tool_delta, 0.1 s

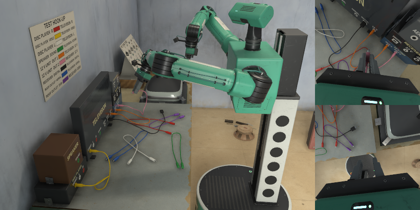R 162 540 1593, -15 99 1, 11 1 99, 30. L -137 628 1451, -47 85 -23, -42 1 91, 10. Base. Camera 809, -1 44 90, 100 2 0

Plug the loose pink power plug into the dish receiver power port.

R500500500 L499546503489501516490 B500500500
